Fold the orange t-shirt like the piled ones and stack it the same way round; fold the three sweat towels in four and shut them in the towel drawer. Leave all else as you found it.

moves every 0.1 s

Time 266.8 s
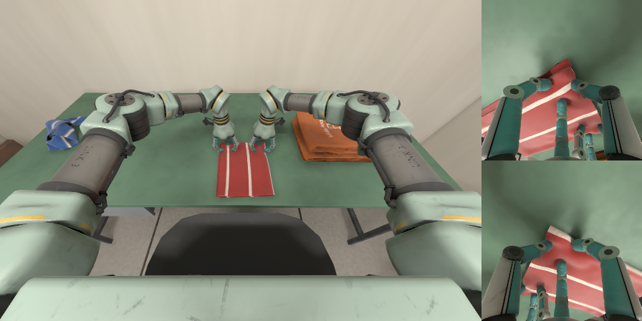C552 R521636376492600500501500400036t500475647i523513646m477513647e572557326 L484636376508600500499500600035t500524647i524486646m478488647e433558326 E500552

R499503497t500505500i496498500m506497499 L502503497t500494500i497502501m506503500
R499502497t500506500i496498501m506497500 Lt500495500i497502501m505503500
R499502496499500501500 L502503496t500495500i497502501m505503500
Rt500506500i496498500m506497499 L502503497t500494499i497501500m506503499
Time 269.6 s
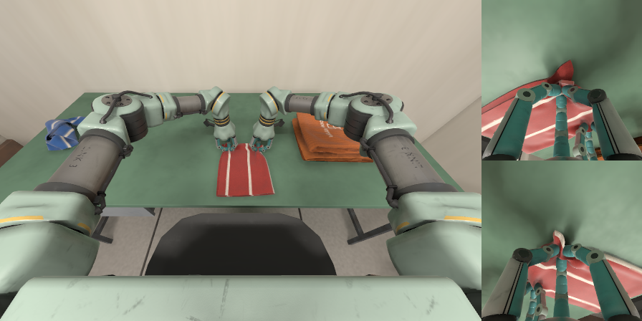C552 R520636374489599500501500400007t500487645i507505645m488506645e573557325 L486636374511599501500499600003t500509646i509496643m493495646e431558326 E500552

R502487496503500501500 L499488496502500498500
R502483495503500502500 L499483495503500498500
R501480495503500502500 L499480495503500498500
R501479494503500502500m533482470 L499479494503500498500
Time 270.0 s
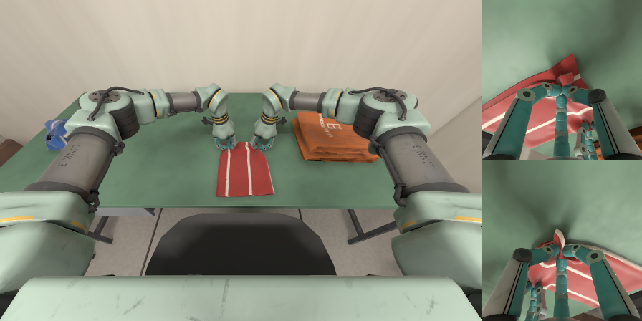C552 R520631373487599504501504400006t500488645i507505645m489506644e577555324 L486631373513599504500496600003t500509646i509496643m493495646e427556325 E500552

R500479492503500502500 L499479492503500498500
R500479490504500502500 L499479490503500498500
R500479487504500501500 L499479487504500499500
R500479484504500501500 L500478484504500499500
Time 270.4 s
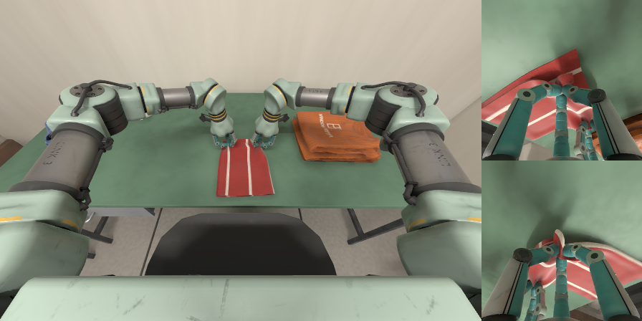C552 R520625370485599508501508400006t500488645i507505645m489506644e582551323 L486625370515599508500492600003t500509646i509496643m493495646e422552324 E500552

R501478483504500501500 L500479482504500499500
R500480482504500502500 L500480482504500498500
R500483484503500502500 L499483484504500498500
R500486486503499502500 L500486486503500498500
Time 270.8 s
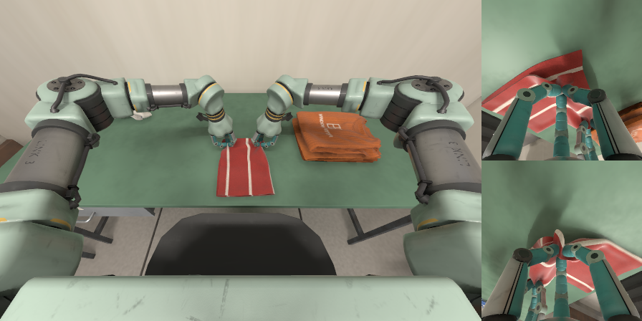C552 R520619365483598512500512401006t500487645i507505645m489505644e588547321 L486619365517598513499487599003t500509646i509496643m493495646e416548322 E500552

hold
L500494495
R500497498
hold
hold
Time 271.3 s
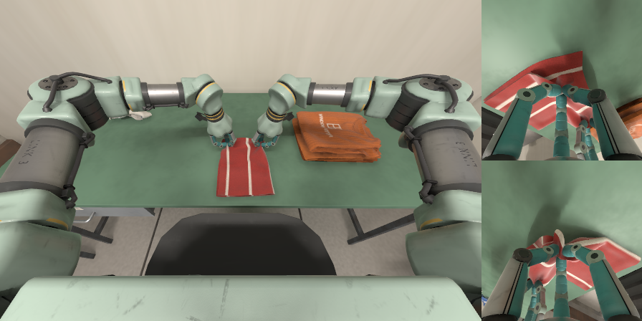C552 R520617364482598513501513401006t500487645i507505645m489505644e590546320 L486617364518597513499486599003t500509646i509496643m493495646e415547322 E500552

L500499498
R500497494502500500500e501495499 L500497494502500500500
R500494488503500500500e506495497 L500494488504500500500
R501491480505500501500e512493494 L499491480505500499500
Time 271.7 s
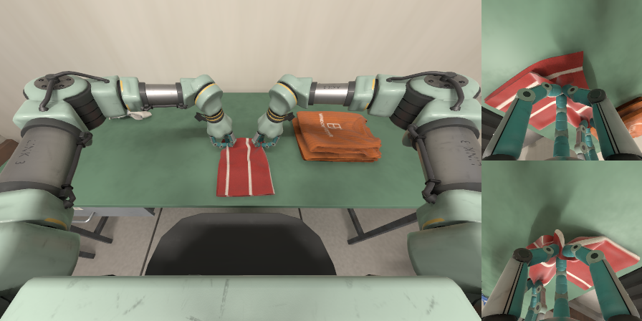C552 R520616362482597515501515401006t500487645i507505645m489505644e590544319 L486616362518597516499484599003t500509646i509496643m493495646e414546321 E500552

R500487473506500501500e514493493 L499488473506501499500
R500487469506500501500 L500488469506501499500
R500488468506500501500 L500489468506500499500
R500493468506500501500 L500493468506500499500
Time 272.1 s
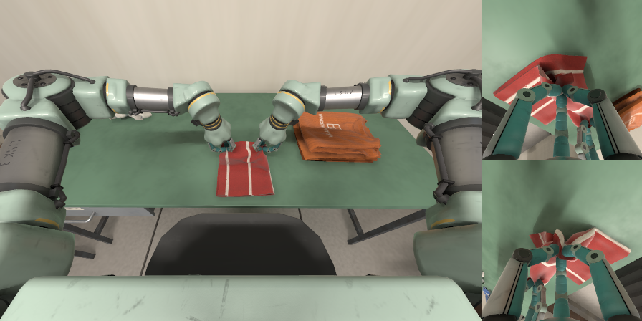C552 R520613353481596522501522403006t500487645i507505645m489505644e595542317 L486613353519596522499477597003t500509646i509496643m493495646e409544319 E500552

R501499469506500501500 L500498469506500499500
R501504469506500501500 L501504470506500499500
R501509470506499501500 L501509470505501499500
R501512471506499501500 L501512472505501499500
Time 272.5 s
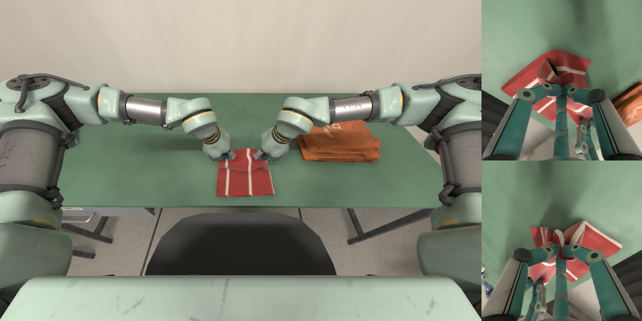C552 R520614344480594528501529404006t500487645i507505644m489505644e599543315 L486615343520594529500471596003t500509646i509496643m493495646e406545318 E500552

R501514474506499501500 L501514474506501499500e498508500
R501515477505500501500 L501515477506500499500
R501516480504500501500i466480467m532483471 L501516480505500500500
R501517483504500500500 L501517483504500500500
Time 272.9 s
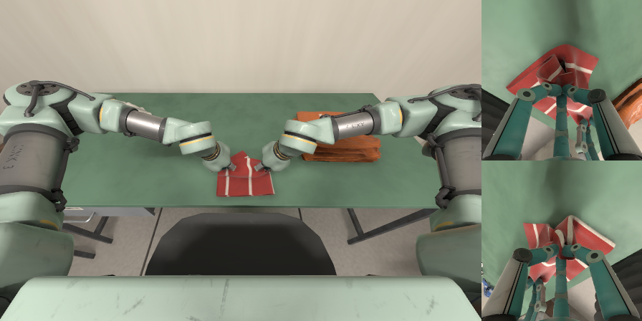C552 R521620337479592533501534406005t500487645i507504644m490505644e601547315 L486620337521592534500465594003t500509646i508496643m493495646e406548318 E500552

R501518485504500500500 L501518485503500500500
R501518486 L500518486503500500500
R501518487503500500500e498514501 L500518487503500500500e502512502
R501516489503500500500e498513501 L500517488503500500500e503516501
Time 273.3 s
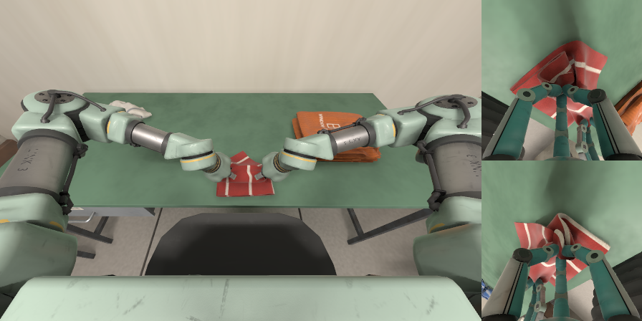C552 R521626333479591537501538407005t500487645i507504644m490505644e601552315 L486626333521590537500462592003t500509646i508496643m493495646e407553319 E500552

R500513490504500500500e497511501 L501514490503500500500e504513502
R500510492 L500510492503500500500
hold
hold
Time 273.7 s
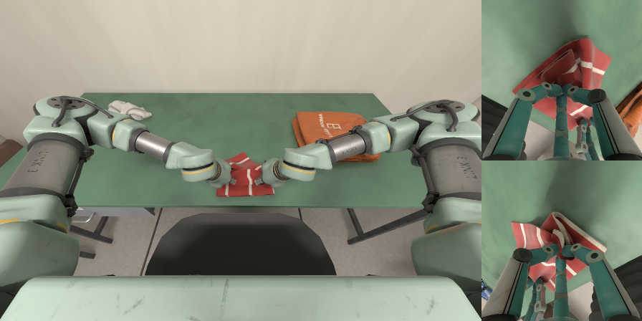C552 R521629331479590539501540408005t500487645i507504644m490504644e600555315 L487629331521589540499459591003t500509646i508496643m493495646e409556319 E500552

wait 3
L500499499
R500499500 L500500499
R500500500 L500500500
hold
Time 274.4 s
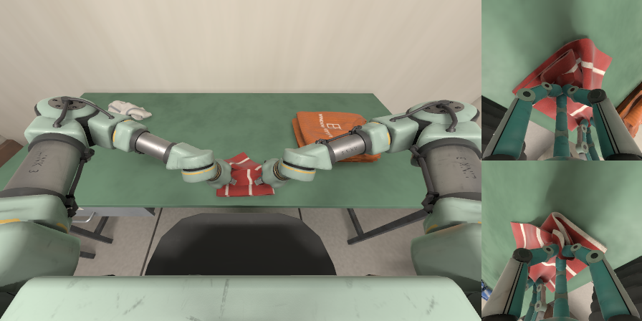C552 R521629331479590539501540408005t500487645i507504644m490504644e600555315 L487630331521589540500459591003t500509646i508496643m493495646e409556320 E500552

hold
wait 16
R500495501499500500500 L499495501499500500500
R500491504498500500500 L499491503498500500500
R500486507497500500500 L499486506497500500500
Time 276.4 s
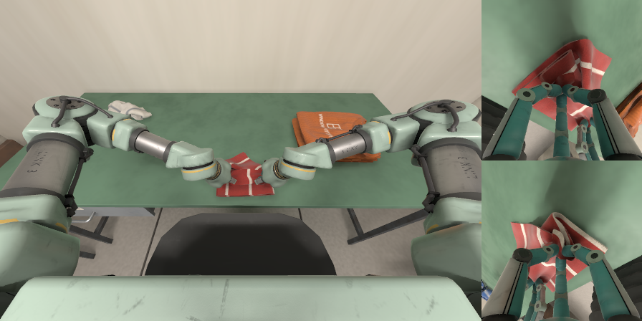C552 R521629332479590538501539408005t500487645i507505644m490504644e600555315 L486629332521590539500460592003t500509646i508496643m492495646e408555319 E500552

R499483508497500500500 L499483508496500500500
R499480509497500500500 L500480509496500500500
R499479510496500500500 L500479510496500500500
R499480512496500500500 L500480512496500500500
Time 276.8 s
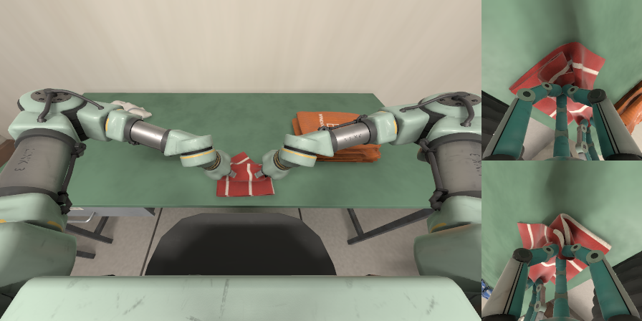C552 R521623335479591535501536407005t500487645i507505644m490504644e601550315 L486623334521591535499464593003t500509646i508496643m493495646e407551319 E500552

R499480514496500500500 L499480513496500500500
R499481516496500500500 L499480516496500500500
R499481519495500499500e497483501 L499481519495500501500
R498481523495500499500 L499481523495500501500
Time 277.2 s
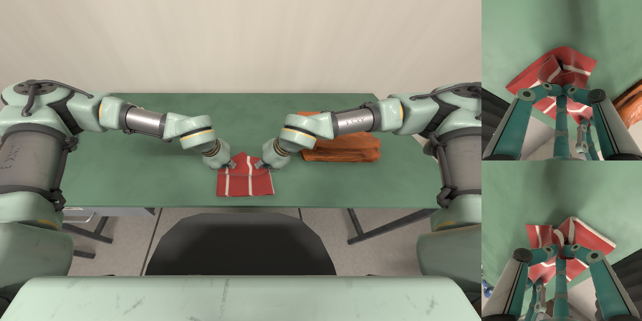C552 R521617340479593530501531405005t500487645i507505644m490504644e601545315 L486617340521593531500469595003t500509646i508496643m493495646e406547318 E500552

R498481526494500499500 L499482526494500501500
R498483529494501499500 L499483529494500501500e506488502
R498487530494501499500 L499487530494500501500e508490503
R499494531494500499500 L499494531494499501500
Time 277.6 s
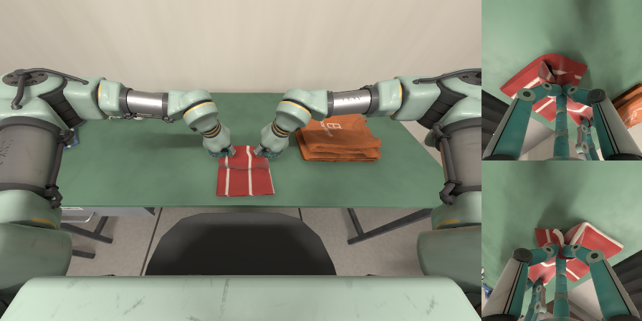C552 R520612349481595524501524403005t500488645i507505645m490504644e598541316 L486612349519595524500476597003t500509646i508496643m493495646e407542318 E500552

R499501532494500499500 L499501532494499501500
R500507533493500498500 L500507533493499502500
R500511534493501498500 L500511534493500502500
R500514532493501498500 L500514532493500502500
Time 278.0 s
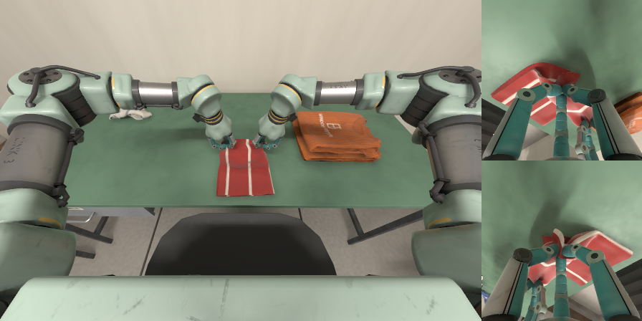C552 R520614360482597516501516401005t500488645i507505645m490505644e592542319 L486614359517597516500483599003t500509646i509496643m493495646e412543321 E500552

R500517529494501498500 L500516529494500502500
R499518525495500498500 L500518525495500502500
R499519522496500498500 L500519523496500502500
R500521520496500498500 L500522521496499502500
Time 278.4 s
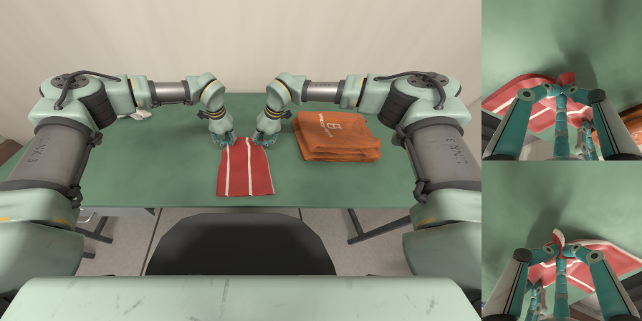C552 R520620369485598509501509400005t500488645i507505645m490505644e584546322 L486620369515598510500490600003t500509646i509496643m493495646e420547323 E500552

R500523519496500498500 L500523519496499501500
R500524517 L500524517497500501500
R500523515497500499500 L499523515497500501500
R500520511497500499500 L500520511497500502500
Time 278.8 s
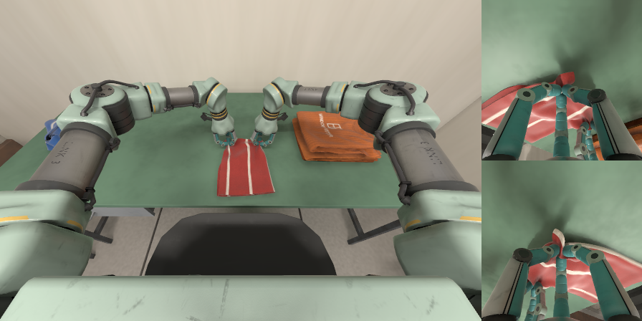C552 R520628375486599505501505400005t500488645i507505645m490505644e578551324 L486628375514599505500495600003t500509646i509496643m493495646e427553325 E500552

R500517508497500498500 L500517507497500502500
R500513504497501498500 L500513504497500502500
R500509501498500498500 L500510501
R500506500 L499506500499500502500
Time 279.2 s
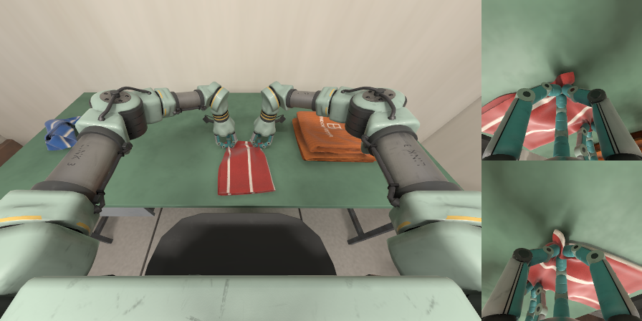C552 R520633377488599501501501400005t500488644i507505645m490505644e572555325 L486634377512599501500499600003t500509646i509496643m493495646e432556326 E500552

R500505499499500498500 L500504499499500502500
hold
hold
hold
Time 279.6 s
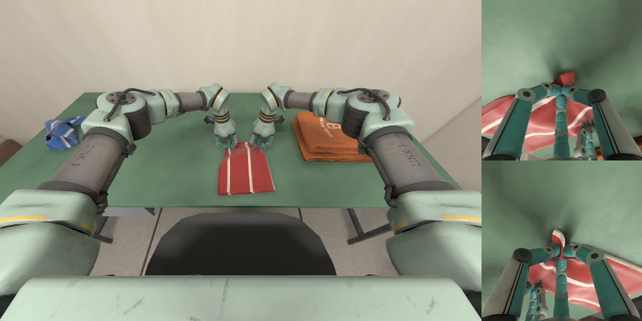C552 R520634377489599500501500400005t500488644i507505645m490505644e571556326 L486635377510599500500500600003t500509646i509496643m493495646e434557326 E500552

hold
Rt500524484i469481471m528485475 Lt500474481i473515476m533520468
Rt500508494i487491488m512494490 L499499499t500492492i489506491m515509486
R501500499t500488501i511505500m491506501 Lt500514500i511493502m490495499
Rt500481503i520510502m483511503 Lt500522502i519488504m480489501
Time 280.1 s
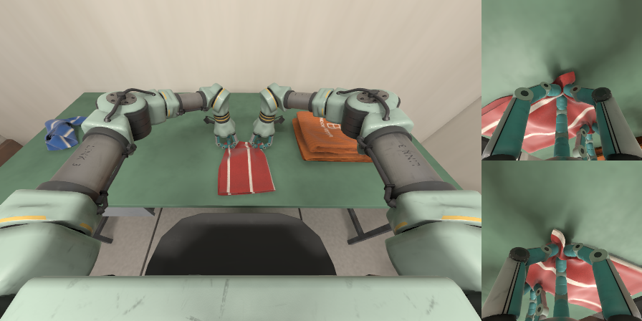C552 R520635377490599500501500400016t500482644i512507644m486507644e571556326 L486635377510599500500500600013t500516645i512493643m489494644e434557326 E500552

Rt500479503i522511503m481512504 L499499499t500524503i521486505m478487502
R501499499t500489501i515508501m484511502 L499498499t500512501i513492502m486492501
Rt500497500i505503500m489507501 L499498499t500503500i504498500m495497500
R501499499500500499500t500501500m493505500 L498498500t500499500m501500500
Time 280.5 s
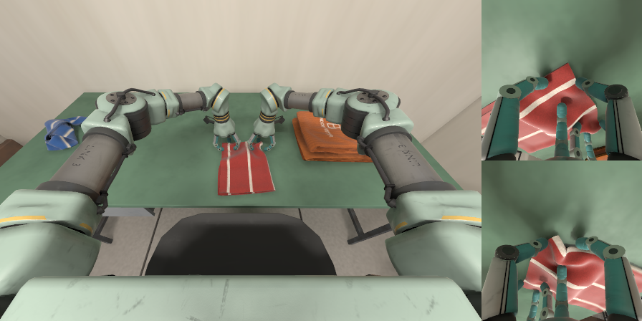C552 R520635377490599500501500400053t500467647i529517646m468519647e571556326 L485635377510599500500500600050t500533647i528484646m471484646e434557326 E500552

R501499500t500504499i495497499m505497499 L498499500500500501500m501500500
Rt500510497i487493496m517490496 Lt500499500
Rt500517494i479488491m525485491 L499499499
R501499499t500515495i482490492m521488492
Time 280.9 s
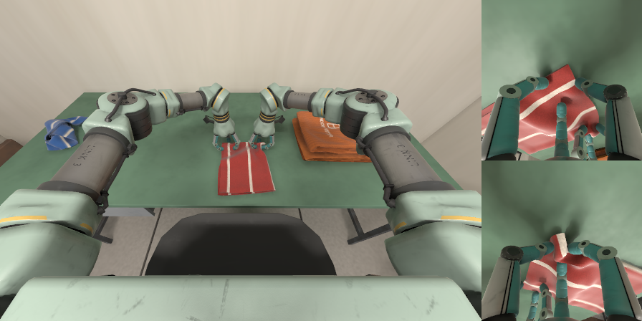C552 R521635378491600500501500400019t500481642i514508641m485508641e570556326 L485635378510600500500500600049t500532647i528484646m472484646e434557326 E500552

Rt500507499i492496498m509495497 L499498499
R502499500t500500502i500500502m500500502 L499499499
Rt500498502i501501503m498502503 L498499499
Ri502501503m498502503
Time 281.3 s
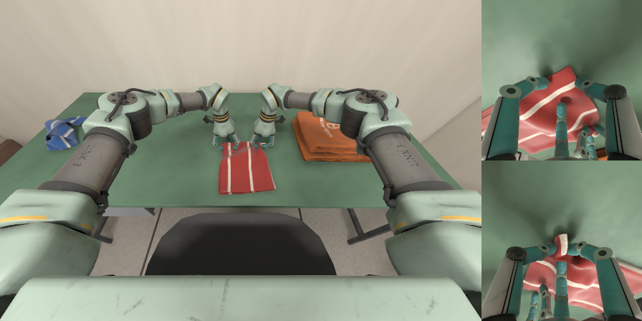C552 R521635378491600500501500400018t500481644i514508643m486508643e570556326 L484635378509600500500500600049t500532647i528484646m472484646e434557326 E500552

R501499499t500499501i502502502m498502502 L498499499
R501498498500500499500t500499501 L499498499
R502495498t500499501i502501501m498501501 L498495499
R501492498500500500500t500499501i502501501 L498492498
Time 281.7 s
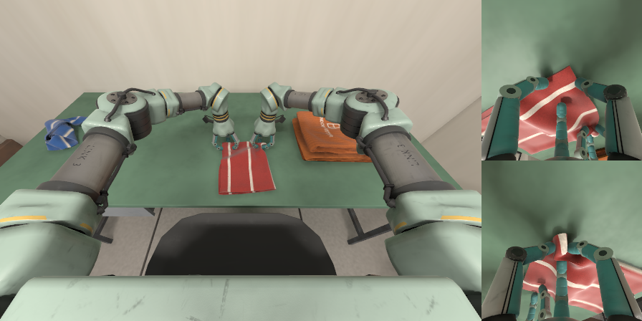C552 R522635378491600500501500400022t500480645i516509645m484509645e570556326 L484635378509600500500500600049t500532647i528484646m472484646e434557326 E500552

R501487498501500501500t500499501m498501501 L498487497501500500500
R501484497 L499484497501500499500
R501482497501500501500m499501501 L499482497
R501484497501500501500 L499485497501500499500
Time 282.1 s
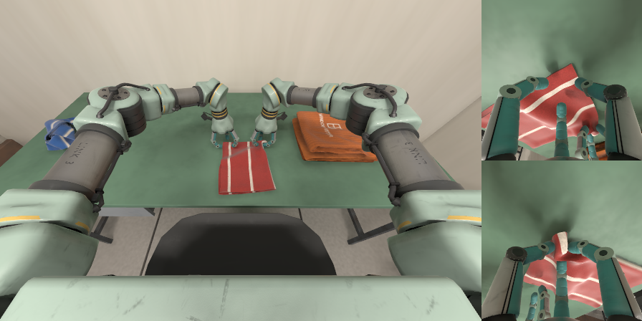C552 R522630378490600501501501400025t500479646i517510645m482510646e572553325 L484630378510599501500499600049t500532647i528484646m472484646e432554326 E500552

Ri501501501 L499489498
R501494498
hold
hold
hold
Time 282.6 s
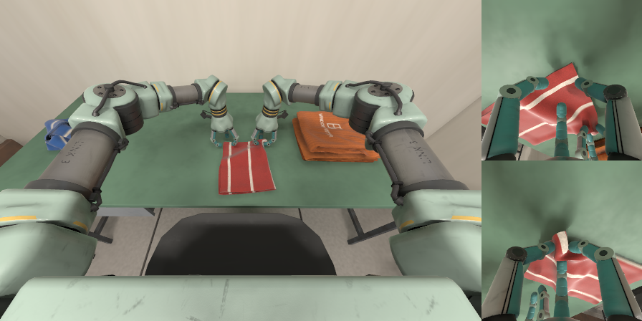C552 R522628378490599501501501400026t500479646i518511646m482510646e573551325 L483628378510599502500498600049t500532647i528484646m472484646e431553326 E500552

hold
hold
R500498498 L500498498
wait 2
L500498498t500496500i497502500m503502500
Rt500496500i503502500m497502500 L500497498t500495499i495503499m505503499
Rt500490501i508505501m491505501 L500496498t500484494i482510492m518511492
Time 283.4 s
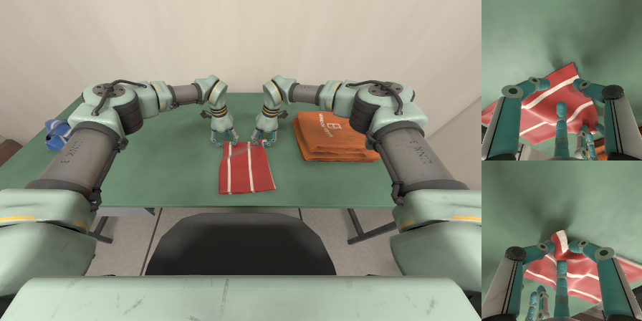C552 R522628378490599501501501400030t500477646i520511646m481511646e574551325 L484628377510599502500498600040t500528646i524486646m476486646e431553326 E500552

R500498499t500487500i512507500m488507500 L500496498t500496499i496502499m504502499
Rt500490500 L500496498t500490496i488507495m512507495
R501498499 L499496498t500507503i508495504m492495504
L499495498
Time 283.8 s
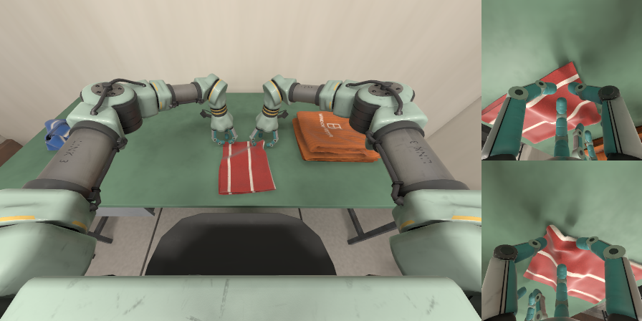C552 R522628378490599501501501400054t500465647i530518647m470517646e574551325 L483627377510599502500498600027t500523645i518489644m482489644e430552326 E500552

L500495498t500508503i509495504m491495504
R501498499 L500495497
L500494497
R501496498 L500494494
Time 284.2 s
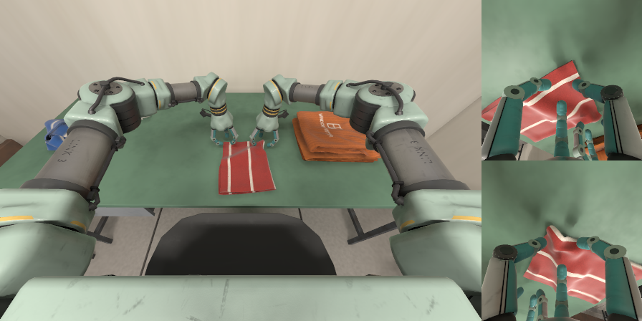C552 R523628378490599501501501400054t500465647i531518647m470518646e574551325 L483626377510599502500498600039t500528647i524486647m476486647e430551326 E500552

R501493496 L500493490
R501488493 L500492483
R501484489 L500491477
R501481486 L499491471499500500500
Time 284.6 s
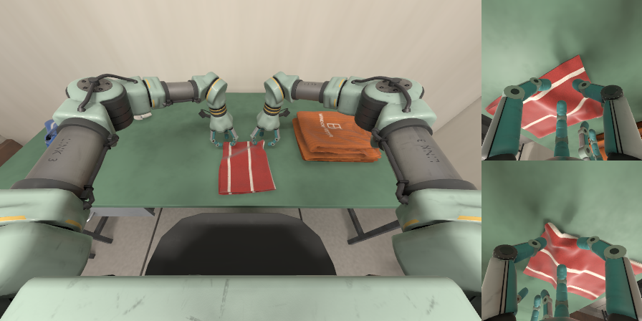C552 R523625376490599501501501400054t500465647i531518647m470518646e576549325 L484624372510599502499498600039t500528647i524486647m476486647e426549325 E500552

R501481484499500500500 L499492467
R501483483 L500494465
R501488481t500504500i497498500m503498500 L500495465499500500500i499500500m501500500
R501494476t500507500i494496500m506497500 L501498466t500495499i493504498m507504498
